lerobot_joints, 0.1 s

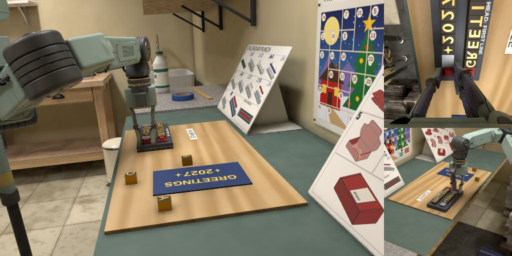R joints 62 106 -76 133 -69 89 -17, 556 49 906, 0 0 -100, 100 -1 0, 25. Torso joints 618. Camera 584 -831 1177, 12 95 -28, 99 -14 -7
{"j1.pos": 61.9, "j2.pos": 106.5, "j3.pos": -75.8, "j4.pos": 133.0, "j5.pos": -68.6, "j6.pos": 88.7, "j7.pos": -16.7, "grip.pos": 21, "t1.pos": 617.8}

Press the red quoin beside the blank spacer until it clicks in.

{"j1.pos": 61.9, "j2.pos": 106.5, "j3.pos": -75.7, "j4.pos": 132.9, "j5.pos": -68.6, "j6.pos": 88.7, "j7.pos": -16.8, "grip.pos": 18, "t1.pos": 618.2}
